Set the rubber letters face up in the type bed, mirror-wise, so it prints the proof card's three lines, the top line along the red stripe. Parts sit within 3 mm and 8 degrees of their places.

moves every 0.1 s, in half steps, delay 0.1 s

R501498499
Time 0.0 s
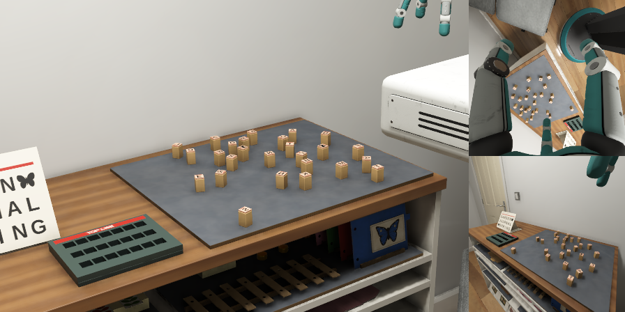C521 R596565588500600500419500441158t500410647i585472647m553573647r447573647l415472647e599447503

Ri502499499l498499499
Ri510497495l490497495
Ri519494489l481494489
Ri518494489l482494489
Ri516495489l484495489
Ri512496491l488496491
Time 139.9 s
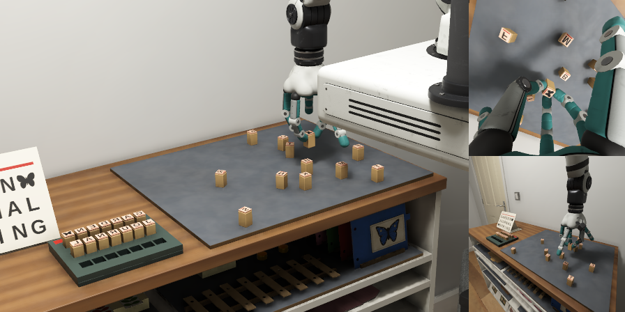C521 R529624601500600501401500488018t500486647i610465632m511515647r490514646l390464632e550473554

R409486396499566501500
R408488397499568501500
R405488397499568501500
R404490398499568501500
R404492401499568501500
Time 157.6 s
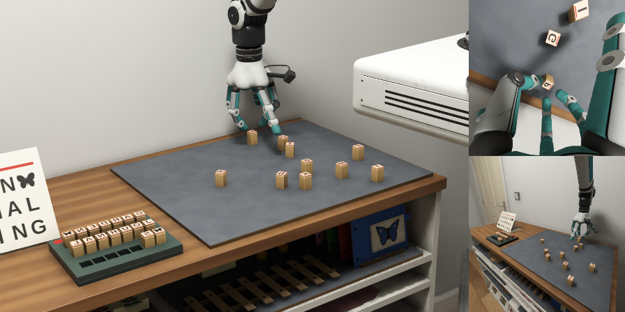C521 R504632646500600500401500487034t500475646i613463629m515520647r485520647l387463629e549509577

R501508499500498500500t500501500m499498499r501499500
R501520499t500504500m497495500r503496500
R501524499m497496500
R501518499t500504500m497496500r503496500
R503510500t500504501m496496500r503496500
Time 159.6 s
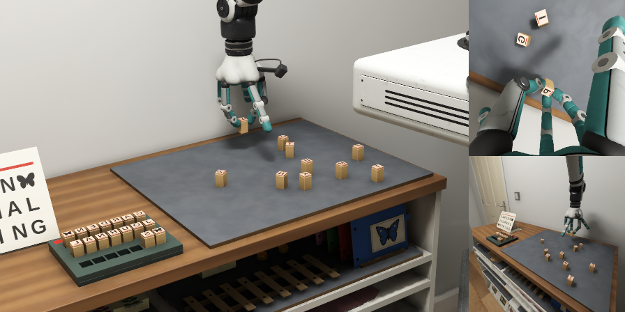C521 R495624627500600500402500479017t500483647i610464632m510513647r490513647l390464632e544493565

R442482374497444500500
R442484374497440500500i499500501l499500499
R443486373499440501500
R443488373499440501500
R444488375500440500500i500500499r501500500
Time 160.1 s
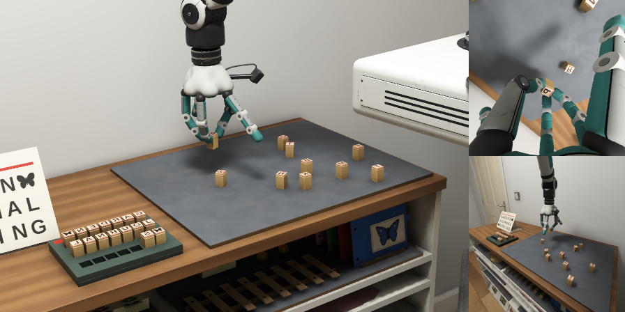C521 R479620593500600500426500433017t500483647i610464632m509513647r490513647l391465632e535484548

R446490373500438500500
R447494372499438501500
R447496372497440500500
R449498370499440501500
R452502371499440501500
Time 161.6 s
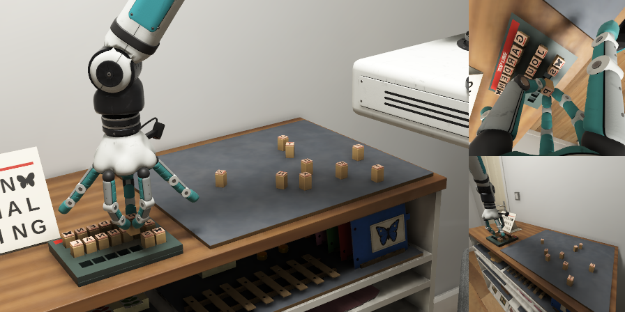C521 R451627518500600500514500401017t500483647i606465635m509513647r490513647l391465633e519488512

hold
hold
R506510500
R506524500
R506528500
R503522500
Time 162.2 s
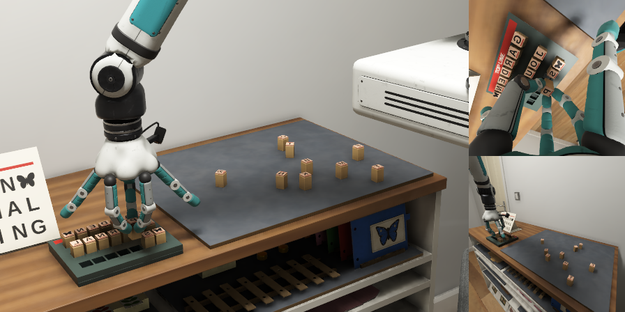C521 R451631518500600500514500401017t500483647i606465635m509513647r490513647l391465633e517491512

R503518500
R503516500
R503516500
R503514500
hold
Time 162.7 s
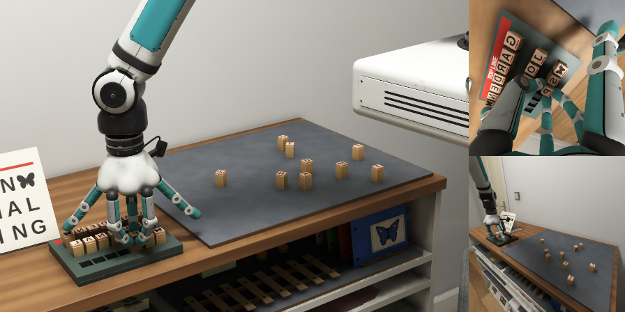C521 R451636519500600500514500401017t500483647i606465635m509513647r490513647l391465633e516494513

hold
R503498497
hold
hold
R503498500
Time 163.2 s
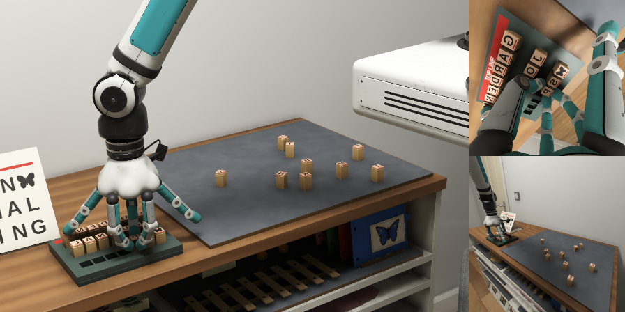C521 R451637518500600500514500401017t500483647i606465635m509513647r490513647l391465633e516495512

Rt500501500i502499498m499499500l499500499
Rt500499500i501500500m500499500r500499500l499500500
R503496500m500501500r500501500
Rt500499500i501500499m501501500r499501500l499500499
Rt500499500r499502500l500499500
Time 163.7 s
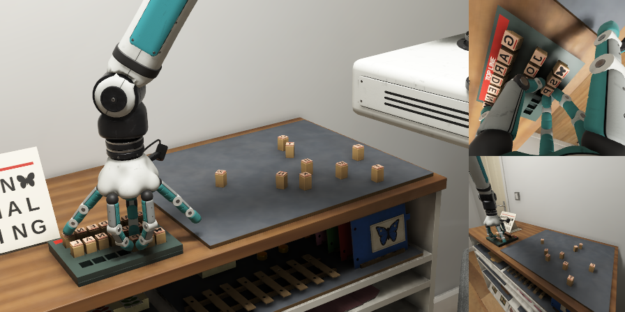C521 R451637519500600500514500401019t500481647i606466635m510514648r490514647l391465633e516494512

R503496500t500498500i498500502m501501500
R503494500t500495500i501500499m504505500r497504500l499500499
R503490500t500494500i504499496m505506499r496506500l498500498
R503480500i506498495l497499497
R503468500i506498495r498503500
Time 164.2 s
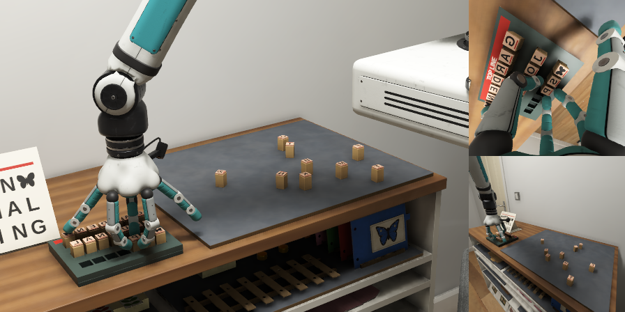C521 R451635519500600500514500401031t500476647i609465633m514519647r486519647l392465634e516493512

R508462512500504500500
R520464533500510500500
R532466558500526500500l496499496
R539466575500548500500
R546468585500566500500
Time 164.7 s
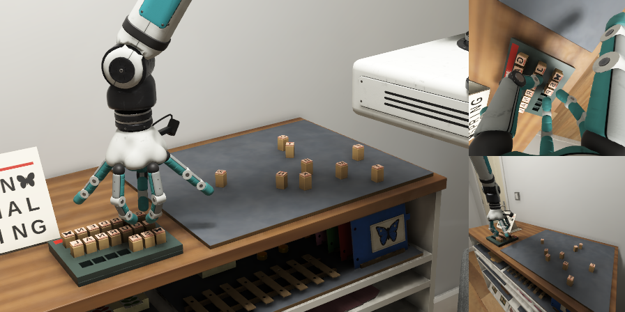C521 R457626530499600500494500400034t500475647i612464630m515520647r485520647l390464632e522485518

R549472588500574500500
R549478588500574500500
R552482588500574500500
R552484588499576499500
R553490590500576497500
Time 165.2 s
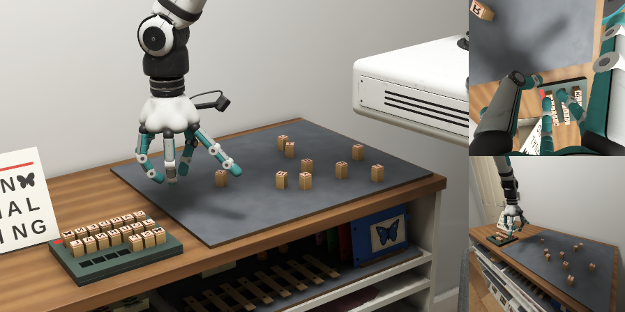C521 R468621551499600500437499422034t500475647i612464630m515520647r485520647l390464632e528479528

R553496590501574499500
R554504589501574499500
R552512586500572500500
R548522581500568500500
R541528571501554499500
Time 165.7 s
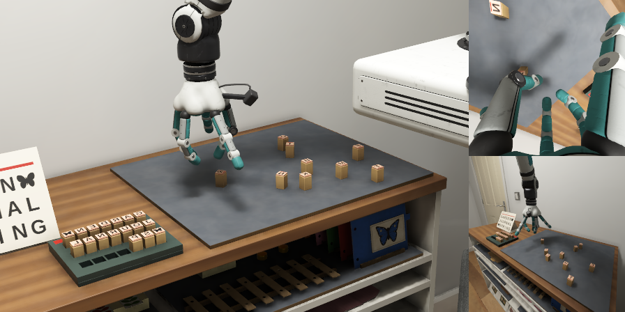C521 R481622575500600499402499480034t500475647i612464630m515520647r485520647l390464632e535479541

R533532557501532499500
R523534536501516501500
R512530516501506501500
R504518504
R501508499
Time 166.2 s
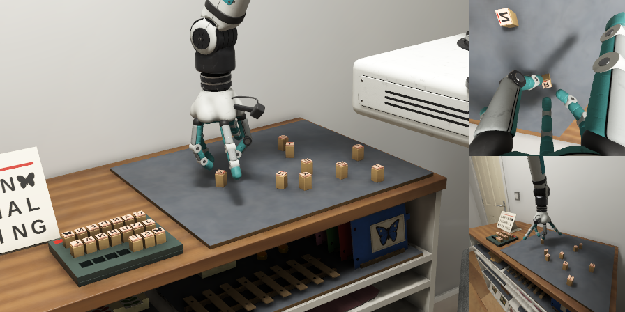C521 R486631586500600500400500503034t500475647i612464630m515520647r485520647l390464632e535486550

hold
hold
hold
R504508499t500505500m497497500r502497500l497499497
R504520499501498499500t500506500m497496500r503496500
R504522499t500506500m497496500r503496500
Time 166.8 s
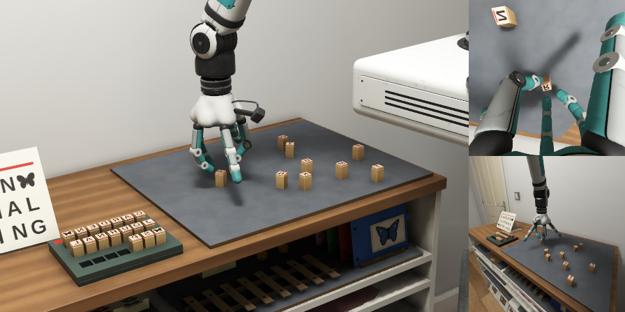C521 R487633586500600500400500502031t500477647i612464630m514519647r486519647l390464632e535487550

R503518500t500506500m497495500r504495500
R503508500t500506500m497495500r504495500
R503502500t500506500m496495500r504495500
Rt500502499m496495499r501499499
Rt500503498m498499498r501498498
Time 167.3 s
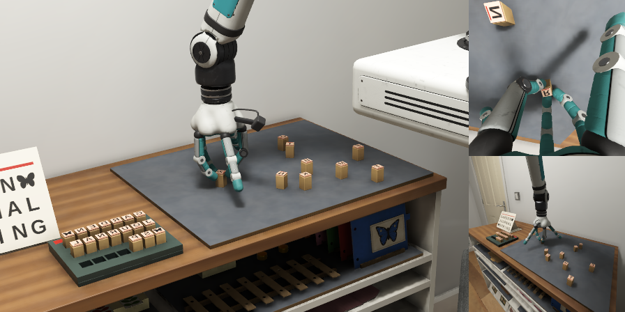C521 R487637586500600501400500502017t500484648i612464630m511514648r490514648l390464632e533490551

Ri499500501l498499498
Rm500501499
R501494499t500502499
R501478499
R503460497
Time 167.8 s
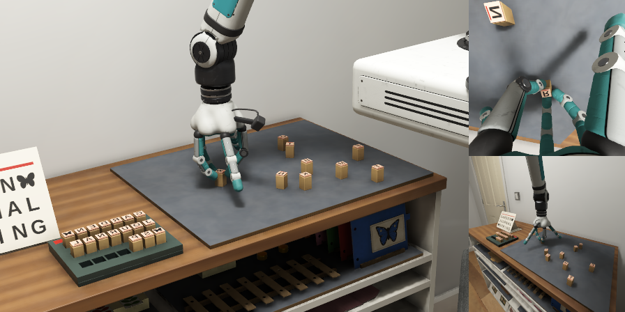C521 R486635586500600501400500502017t500485647i612464630m510514646r490514647l391464632e533489551

R502452496
R498456491
R483466470i499500501l499500499
R466476442
R448480414500508500500
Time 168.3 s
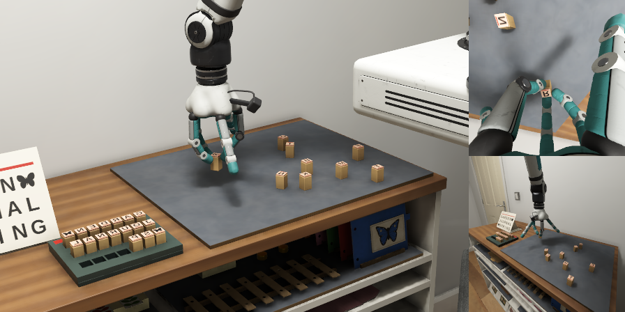C521 R484626582500600501400500502017t500485647i611464631m510514646r490514647l391464633e535483547

R439480398500518500500
R438480391499532501500
R439482390499542501500
R438482388499546501500
R438484388499546501500
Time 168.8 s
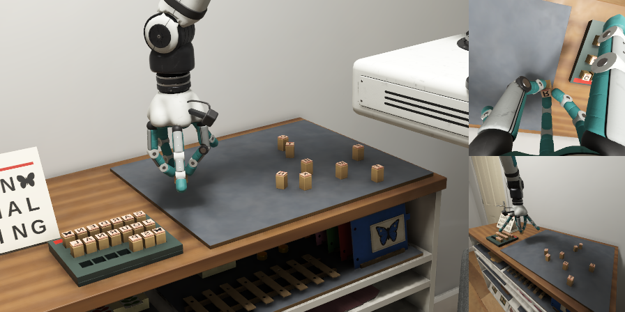C521 R467621554500600501404500527017t500485647i611464631m510514646r490514647l392465634e529480532

R438490388499546501500
R439498390499542501500
R445504396499526501500
R450512407499510501500
R463518428
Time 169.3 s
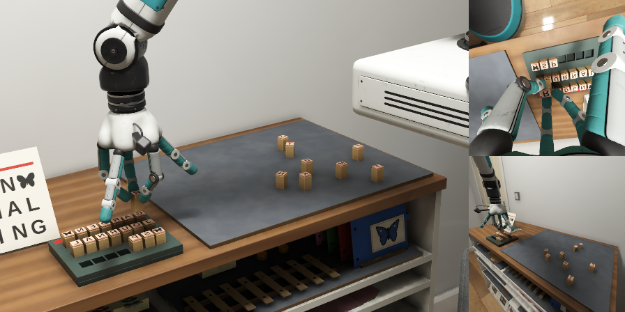C521 R451621525500600501418500557017t500485647i611464631m510514646r490514647l392465634e522484516

R475522449
R488524475499500501500
R498522491
R503512500
R503502500
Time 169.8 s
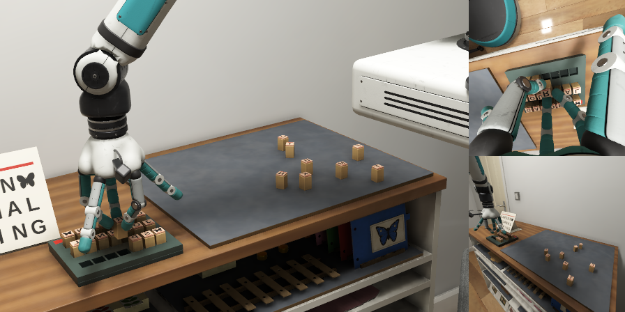C521 R446627515500600500418500558017t500485647i611464631m510514646r490514647l392465634e517491510

hold
hold
R504510499
R506522500
R506526500500498500500
R504522499
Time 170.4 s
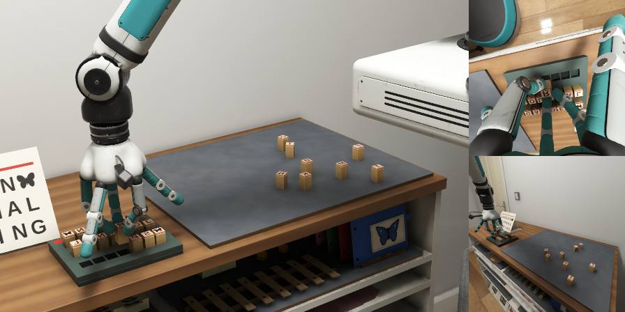C521 R447631515500600500418500557017t500485647i611464631m510514646r490514647l392465634e516493511

R504518499
R503516500
R503516500
R503514500
hold
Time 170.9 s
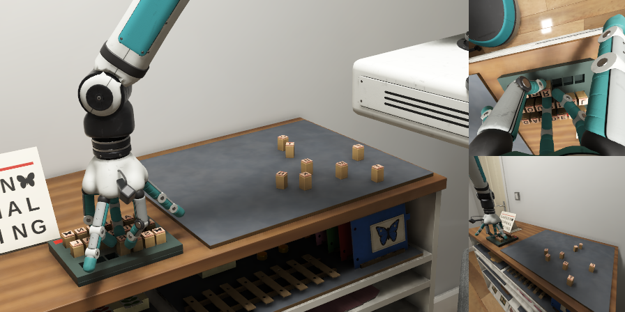C521 R447636515500600500418500557017t500485647i611464631m510514646r490514647l392465634e514497511

hold
hold
hold
Rt500501500r500499500l499500499
Rt500499500r500501500l499500500
R501496499m501501500r499501500
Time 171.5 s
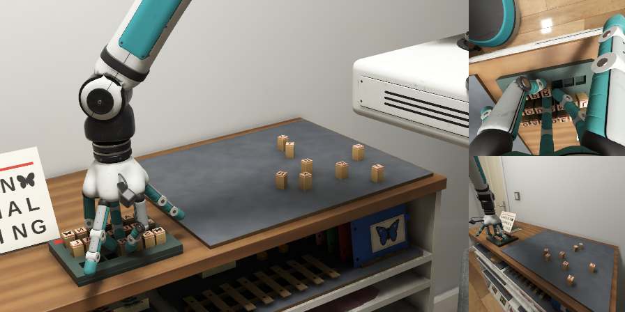C521 R447637515500600500418500557017t500484647i611464631m510514646r490514647l392465634e514497511

Rt500499500l499500499
R503496500t500499500m501502500r499501500
R503492500t500497500m502503500r498503500
R503486500t500493499i501500499m504506500r495507500l499499499
R503476500t500493499l497499497
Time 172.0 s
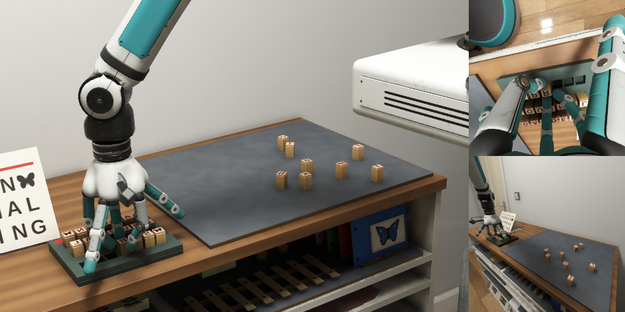C521 R447636515500600500418500557023t500481647i611464631m511516646r488516647l392465633e515496511

R508468506i502500498r498503500l496498497
R526470528
R543478556500502500500i504499497l498499498
R563482583500512500500
R577484601500524500500l498500498
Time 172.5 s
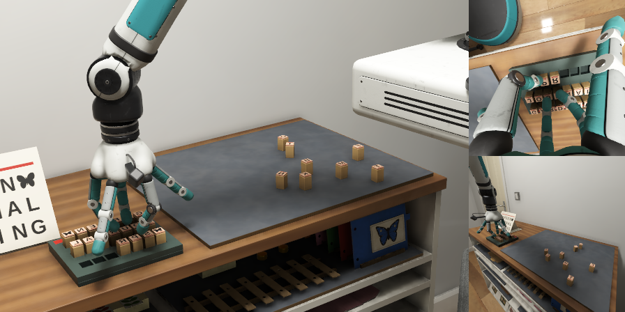C521 R453630524500600500419500558034t500475647i611464631m515520646r485520647l389464631e520488517

R583484608500540500500l497499497
R585484610500554500500
R586484608501562499500
R586486608501562499500
R585486610501562499500
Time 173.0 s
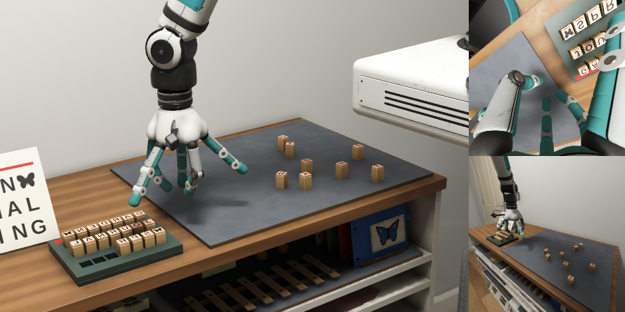C521 R472626550500600499447500585034t500475647i613463629m515520646r485520647l389464631e528480530

R586488611501564499500
R587490610501564499500
R586490608500562500500
R586492608500562500500
R585498610501562499500
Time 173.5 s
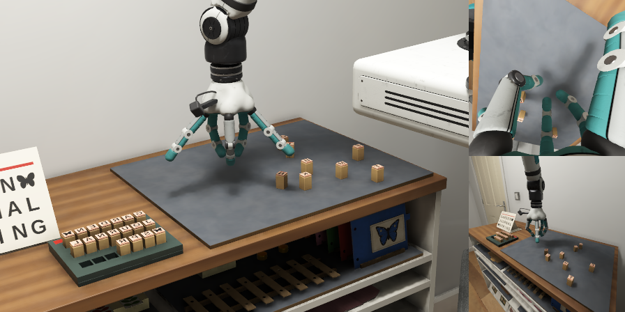C521 R496623583499600499508501600034t500475647i613463629m515520646r485520647l389464631e543476549

R585504610501560499500
R585506610501554499500
R581510605501538499500
R572516596501520499500
R558520577501508499500
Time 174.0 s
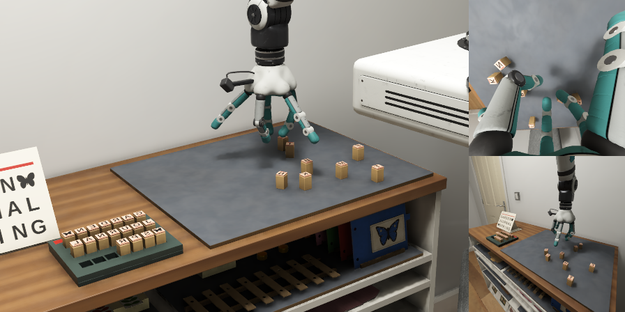C521 R517626612500600499552501586034t500475647i613463629m515520646r485520647l389464631e554482565

R542520554
R523522528
R509522510
R503514500
R501504499501500501500
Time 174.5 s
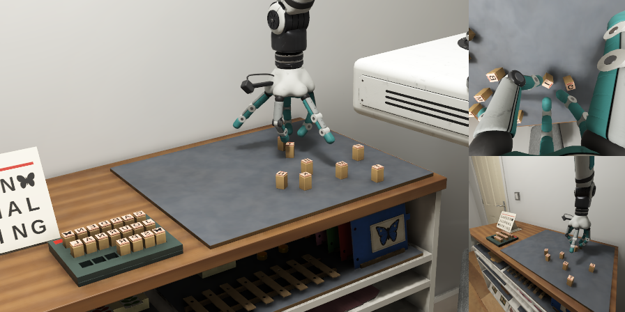C521 R525631623500600499553500585034t500475647i613463629m515520646r485520647l389464631e556487570

hold
hold
R501508499t500502500m499499500r501499500l499500499
R500518497t500505500m497496500r503496500
R500522497500498500500
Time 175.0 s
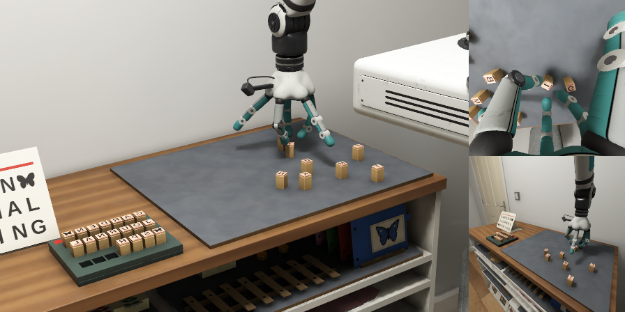C521 R525633623500600500553500585033t500476647i613463629m515520646r485520647l389464631e556488571

R501518499t500505500m497496500r503496500l498499498
R503510500t500505500m497496500r503496500
Rt500505500m497496500r503496500
Rt500505500m497496500r503496500
Rm497495500r504495500
